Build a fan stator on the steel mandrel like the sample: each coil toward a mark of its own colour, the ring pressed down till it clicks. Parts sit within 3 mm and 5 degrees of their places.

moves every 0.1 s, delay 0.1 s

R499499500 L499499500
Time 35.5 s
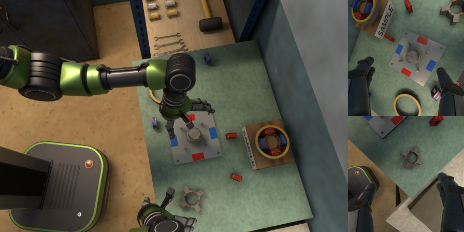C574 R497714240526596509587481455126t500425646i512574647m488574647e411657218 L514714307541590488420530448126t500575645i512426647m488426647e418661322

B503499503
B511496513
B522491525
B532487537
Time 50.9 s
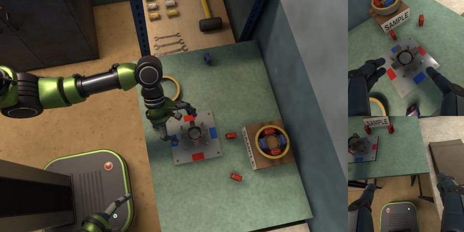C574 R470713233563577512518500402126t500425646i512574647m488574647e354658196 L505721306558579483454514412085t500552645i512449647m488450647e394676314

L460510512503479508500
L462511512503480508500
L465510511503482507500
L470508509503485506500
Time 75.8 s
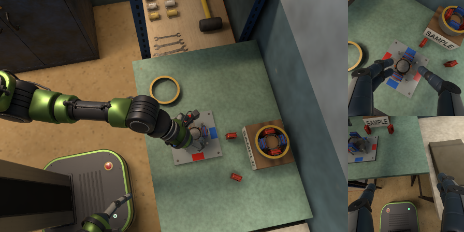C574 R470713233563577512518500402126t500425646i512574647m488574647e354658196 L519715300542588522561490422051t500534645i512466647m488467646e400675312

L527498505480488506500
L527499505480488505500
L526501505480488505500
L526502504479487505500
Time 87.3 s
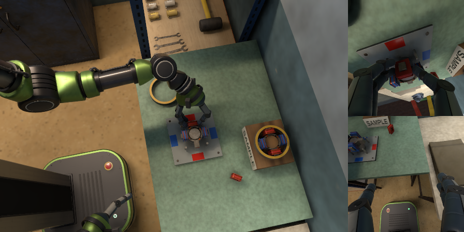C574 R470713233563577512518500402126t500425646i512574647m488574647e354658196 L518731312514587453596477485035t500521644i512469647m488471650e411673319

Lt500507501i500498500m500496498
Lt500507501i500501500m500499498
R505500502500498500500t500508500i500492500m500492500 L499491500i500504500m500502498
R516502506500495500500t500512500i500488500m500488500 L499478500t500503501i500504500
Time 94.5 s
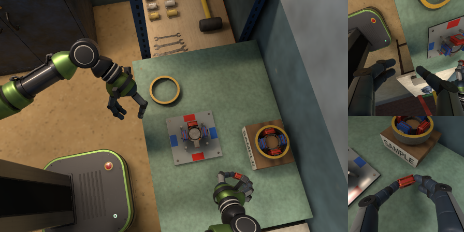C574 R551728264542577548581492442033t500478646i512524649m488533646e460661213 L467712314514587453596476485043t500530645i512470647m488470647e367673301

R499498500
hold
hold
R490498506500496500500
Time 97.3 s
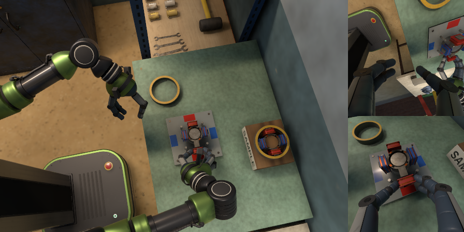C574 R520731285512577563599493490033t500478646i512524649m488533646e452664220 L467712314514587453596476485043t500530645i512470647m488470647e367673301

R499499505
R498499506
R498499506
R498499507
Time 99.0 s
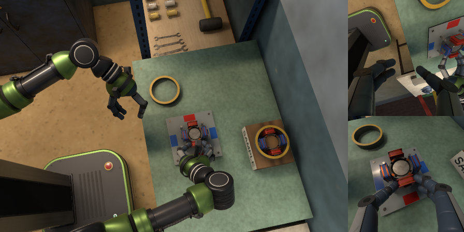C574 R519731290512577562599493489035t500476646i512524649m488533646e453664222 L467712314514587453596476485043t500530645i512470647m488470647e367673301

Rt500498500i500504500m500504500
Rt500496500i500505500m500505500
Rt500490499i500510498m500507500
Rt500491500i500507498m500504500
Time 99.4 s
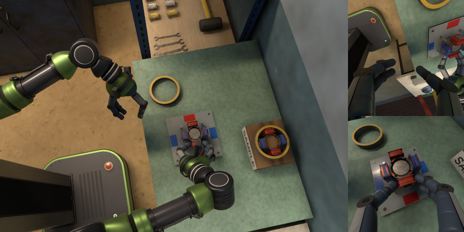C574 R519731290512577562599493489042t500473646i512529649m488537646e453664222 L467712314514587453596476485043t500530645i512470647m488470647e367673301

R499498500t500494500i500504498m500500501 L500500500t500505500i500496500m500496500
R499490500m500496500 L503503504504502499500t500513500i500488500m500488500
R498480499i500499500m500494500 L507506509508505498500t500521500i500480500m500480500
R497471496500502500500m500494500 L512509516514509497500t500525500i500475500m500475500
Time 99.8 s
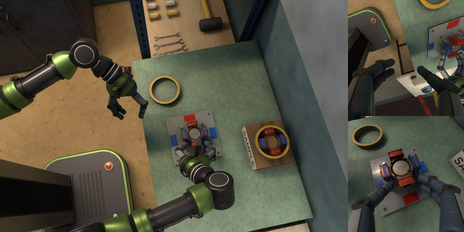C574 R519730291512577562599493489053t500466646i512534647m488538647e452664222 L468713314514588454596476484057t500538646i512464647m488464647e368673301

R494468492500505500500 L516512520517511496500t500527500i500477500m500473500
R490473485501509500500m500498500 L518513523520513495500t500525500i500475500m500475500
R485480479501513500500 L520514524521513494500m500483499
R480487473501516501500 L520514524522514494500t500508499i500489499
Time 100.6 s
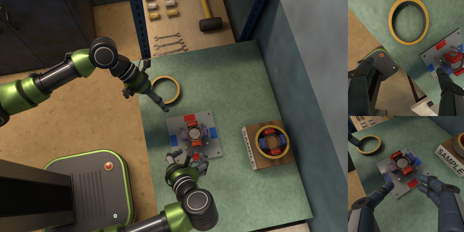C574 R511717278528577557593494463050t500466646i512533647m488533647e428674210 L480722330517598491584481450126t500575645i512426647m488427647e378675308

R474494463502524501500 L519515524522514494500
R473494463501524501500 L519515524521513494500
R474495463501524501500 L518514523520513495500
R473495463501524500500 L516512520518511495500
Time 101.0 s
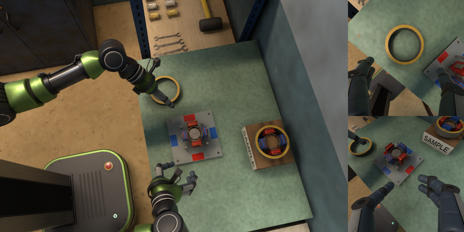C574 R504716266541576549580496440050t500466646i512533647m488533647e409676204 L486727338523597511574490434126t500575645i512426647m488426647e382676310

R474496462501524500500 L513510516515509496500
R474496462501524500500 L509508512511507497500
R474496462501524501500 L506505509508505498500
R474496463501524501500
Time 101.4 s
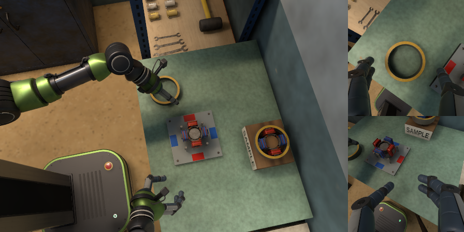C574 R496714253553576538561497421050t500466646i512533647m488533647e390674201 L491731344528593523567498426126t500575645i512426647m488426647e384676311

R474497464501524501500
R475497465501523500500
R477497467501522500500
R480497471501519500500
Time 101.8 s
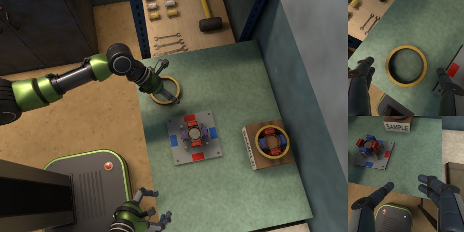C574 R488713241560577524538499408050t500466646i512533647m488533647e374669200 L491731345529592526566500425126t500575645i512426647m488426647e384676311

R483498476501516500500
R487499482501512500500
R491499487500509500500
hold
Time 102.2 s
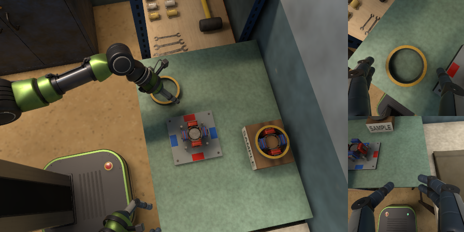C574 R483713234563577514522500402050t500466646i512533647m488533647e366665200 L491731345529592526566500425126t500575645i512426647m488426647e384676311

hold
hold
hold
hold
hold
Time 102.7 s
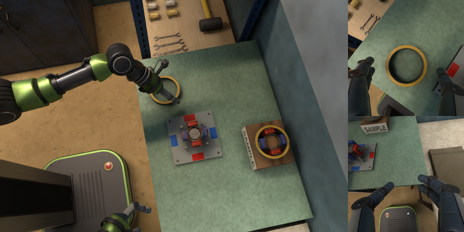C574 R482713232563577512519500402050t500466646i512533647m488533647e365665200 L491731345529592526566500425126t500575645i512426647m488426647e384676311

R499501500
hold
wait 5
L500509500
L501517501
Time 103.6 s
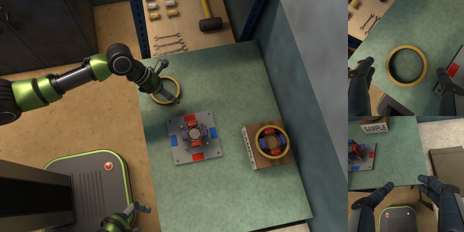C574 R482713232563577512519500402050t500466646i512533647m488533647e365665200 L491731345529592526566500425126t500575645i512426647m488426647e384676311

L502522501
L502521501
L501517500
L501512500
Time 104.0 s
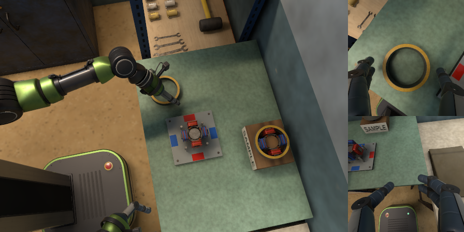C574 R482713232563577512519500402050t500466646i512533647m488533647e365665200 L492738345529592526566500425126t500575645i512426647m488426647e385676311

L500507500
hold
hold
hold
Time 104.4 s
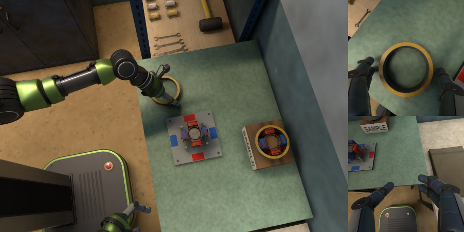C574 R482713232563577512519500402050t500466646i512533647m488533647e365665200 L492740345529592526566500425126t500575645i512426647m488426647e386676311

Lt500495500i500504500m500504500
Lt500488500i500512500m500512500
Lt500488500i500512500m500511500
Lt500489500i500511500m500510500
Lt500499500i500511500m500510500
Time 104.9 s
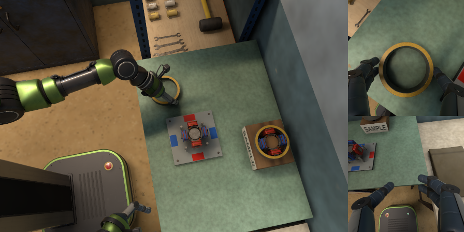C574 R482713232563577512519500402050t500466646i512533647m488533647e365665200 L492741345529592526566500425108t500563645i512439647m488438647e386676311

Lt500503500i500499500m500506500
Lt500489502i500506501m500505501
Lt500475502i500512502m500510502
Lt500467501i500521502m500517502
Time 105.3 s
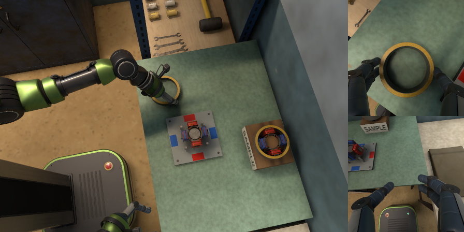C574 R482713233563577512519500402050t500466646i512533647m488533647e365665200 L492741345529592526566500425106t500564646i512440647m488440647e386676311

Lm500520502
Li500524501m500523501
Li500525501
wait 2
L499489500
L499477500
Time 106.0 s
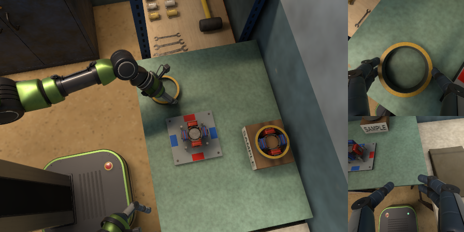C574 R482713232563577512519500402050t500466646i512533647m488533647e365665200 L492741345529592526566500425104t500560646i512440647m488439647e385676311

L499460500
L499451499
L499459499
L498475499
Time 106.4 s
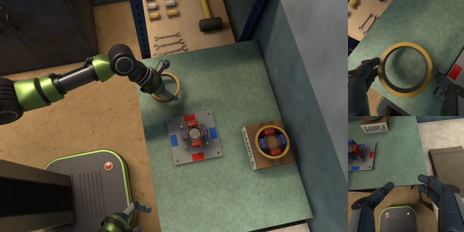C574 R483713233563577512519500402050t500466646i512533647m488533647e365665200 L492729345530592526566500425104t500560646i512440647m488439647e385676311

hold
hold
hold
L505494489500502500500
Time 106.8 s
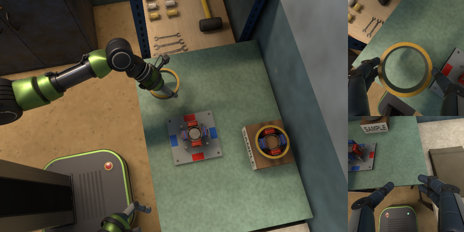C574 R483713233563577512519500402050t500466646i512533647m488533647e365665200 L492725345529592526566500425104t500560646i512440647m488439647e384676311

L511490478500503500500
L519484464500505499500
L525482454500506499500
L529480447500508499500
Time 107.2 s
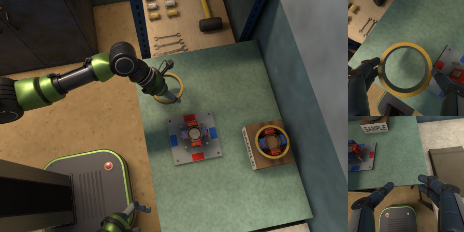C574 R482713233563577512519500402050t500466646i512533647m488533647e365665200 L497722336531592524562500422104t500560646i512440647m488439647e387676312

L531481443500508500500
L531482442500508500500
L531485442500508500500
L529489444500508499500
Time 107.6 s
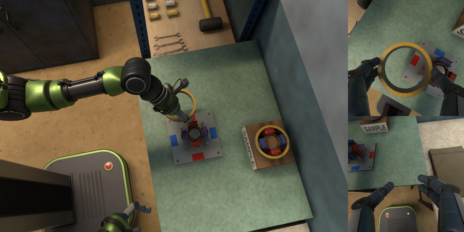C574 R483713233563577512519500402050t500466646i512533647m488533647e365665200 L508717318532592522555501417104t500560646i512440647m488439647e394676313

L527494448500507499500
L522502457500506500500
L517509467499505500500
L509513480
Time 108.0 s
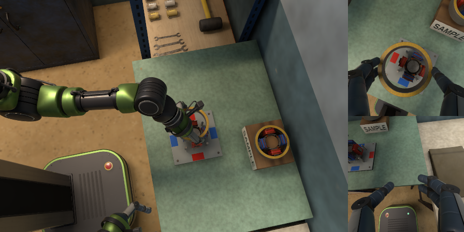C574 R483713232563577512519500402050t500466646i512533647m488533647e365665200 L516717303534592520549501413104t500560646i512440647m488439647e403675312

L504513490
R498499500 L500508496
hold
L499500500
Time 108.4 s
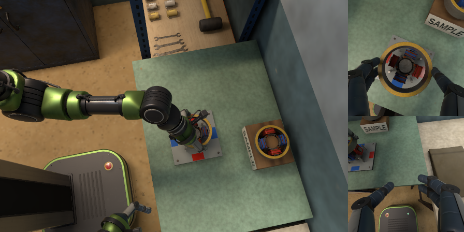C574 R482713232563577512519500402050t500466646i512533647m488533647e365665200 L517721301534592519548500412104t500560646i512440647m488439647e404675312

hold
hold
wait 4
L499499500
L500500500501500500500
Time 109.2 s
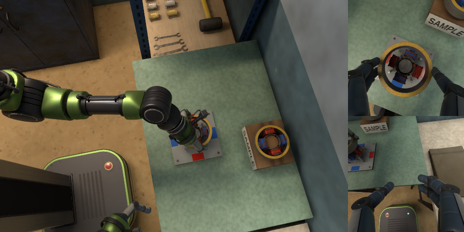C574 R482713232563577512519500402050t500466646i512533647m488533647e365665200 L517721301534592519548500412104t500560646i512440647m488439647e404675312

L500503500
L500505500
L499506500
L499506500
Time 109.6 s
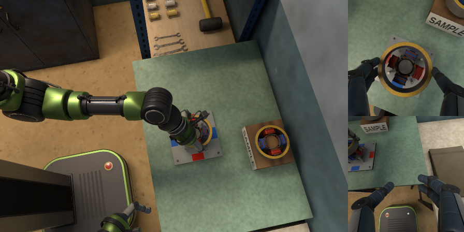C574 R482713232563577512519500402050t500466646i512533647m488533647e365665200 L518723301534592520548501412104t500560646i512440647m488439647e404675312

L499506499
L498507499
L499506499
L499506500
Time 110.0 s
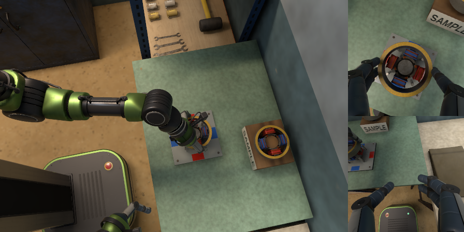C574 R482713232563577512519500402050t500466646i512533647m488533647e365665200 L518726301534592520548501412104t500560646i512440647m488439647e404675312

L499506500
L499507500
L498506500
L498505500
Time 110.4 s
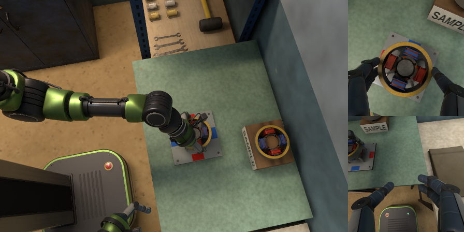C574 R482713232563577512519500402050t500466646i512533647m488533647e365665200 L518728301534592520548501412104t500560646i512440647m488439647e404675312

L498503500
hold
hold
hold
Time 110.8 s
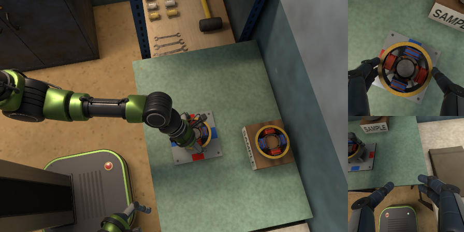C574 R482713232563577512519500402050t500466646i512533647m488533647e364665200 L518730301534592520548501412104t500560646i512440647m488439647e404675312

L499500500
L499502500
L499504500
L499505500
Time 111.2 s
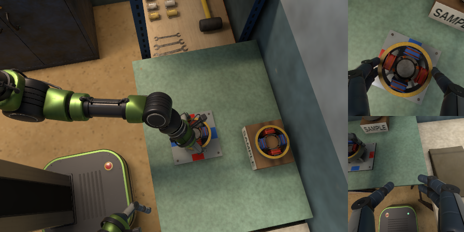C574 R482713232563577512519500402050t500466646i512533647m488533647e364665200 L518730301534592519548501412104t500560646i512440647m488439647e404675312

L499507500
L499508500
L498508500
hold
